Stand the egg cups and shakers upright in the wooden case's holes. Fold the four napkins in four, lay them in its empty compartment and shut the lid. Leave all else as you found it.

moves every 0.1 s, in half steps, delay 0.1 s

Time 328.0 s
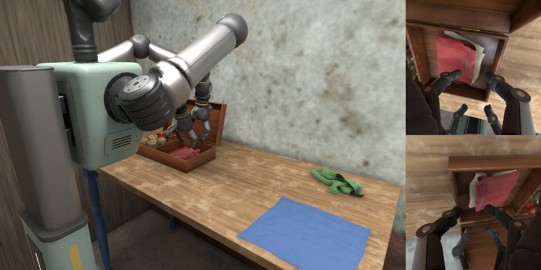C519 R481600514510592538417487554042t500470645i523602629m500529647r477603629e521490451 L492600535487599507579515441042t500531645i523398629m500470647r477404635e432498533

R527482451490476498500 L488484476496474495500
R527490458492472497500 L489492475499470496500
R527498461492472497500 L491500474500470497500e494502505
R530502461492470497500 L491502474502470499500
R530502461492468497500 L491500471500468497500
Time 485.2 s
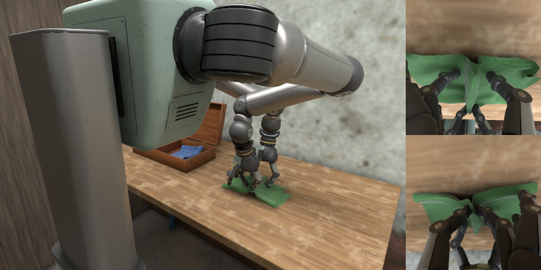C519 R541621456520596521425502566000t500489646i523580645m500507648r477578645e583520407 L555628471485597480576498435044t500531645i523398629m500470646r477399631e501520473

hold
hold
hold
hold
hold
hold
Lm500499501
Lt500500501
hold
hold
hold
hold
hold
hold
hold
hold
hold
Lm500498502
hold
hold
hold
hold
hold
hold
Lm500498501
hold
hold
hold
hold
hold
hold
hold
hold
hold
hold
hold
hold
hold
hold
hold
hold
hold
hold
hold
Lm500499501
hold
hold
hold
hold
hold
hold
hold
hold
hold
hold
hold
hold
hold
hold
hold
hold
Lm500498501
hold
hold
hold
hold
hold
hold
hold
hold
hold
hold
hold
Lm500499501
hold
hold
hold
hold
hold
hold
hold
hold
hold
hold
hold
hold
hold
hold
Lm500499502
hold
hold
hold
hold
hold
hold
hold
Lm500498501
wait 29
L499506498
hold
Lm500498500
hold
hold
Lm500499501
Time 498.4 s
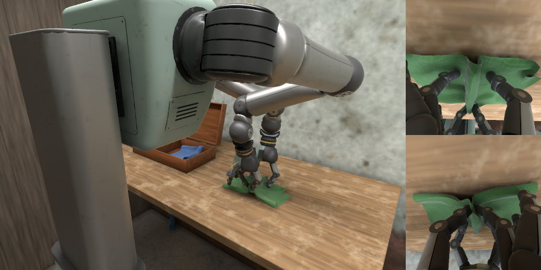C519 R541622456520596521425502566000t500489646i523580645m500507648r477578645e583520407 L555628471485597480576498435044t500531645i523398629m500470646r477399630e501520472

L499502498
R497498500 L499498498
L497492500
R497494500 L497484500
R499492498 L497478500m500501500
R497492497 L496478498
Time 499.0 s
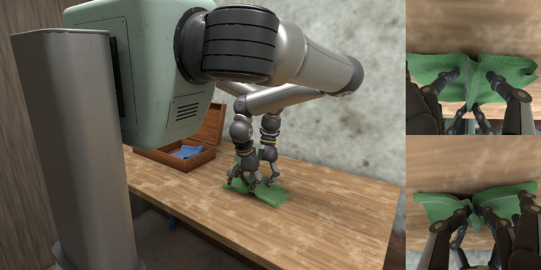C519 R541621456520596521425502566000t500489646i523580645m500507648r477578645e583520408 L555627471486597480575497434045t500531645i523398629m500468647r477399630e500519474

R497492497 L499478498
R497492500 L497480500
R498494501499502498500 L497480500
R497496500 L497480500
R499496498 L497484500
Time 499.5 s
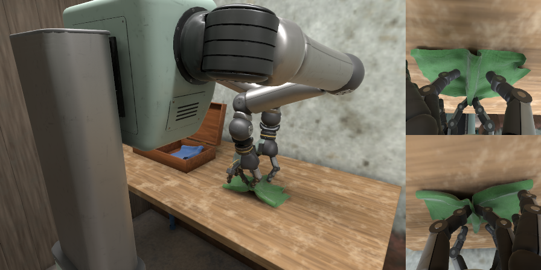C519 R541619456521596520425502566000t500489646i523580645m500507648r477578645e583519408 L555621471486597480575497434044t500531645i523398629m500469647r477399630e499515478

hold
hold
L499498498
hold
hold
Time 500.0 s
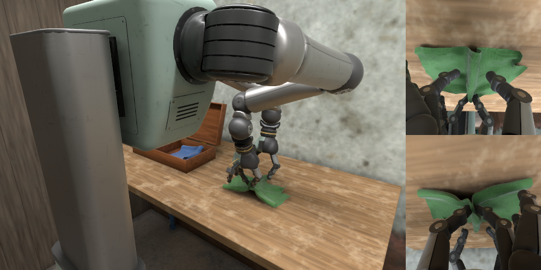C519 R541619456521596520426502567000t500489646i523580645m500507648r477578645e583518408 L555619471486597480575497434044t500531645i523398629m500469647r477399630e499513478

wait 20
R497498500502500499500 L495506497t500503500m500498500
L493512495t500506500m500495500
L493518495t500507500m500494500
R499500498 L493522495498500501500
R499500498502500499500 L493522492
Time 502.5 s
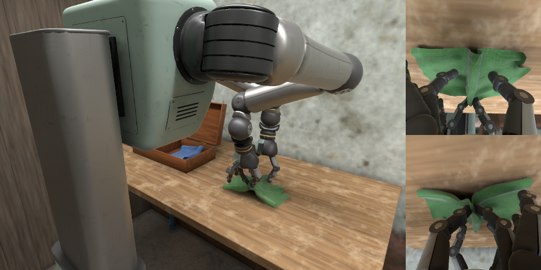C519 R541619456521595521426502567000t500489646i523580645m500507648r477578645e583519408 L555622471486597480575497434052t500535645i523398629m500466647r477399630e499515478

L495518494
R496500498502500499500 L496514495
R497498500503498497500 L497510500
L497508500
R499498498502500499500 L497510500
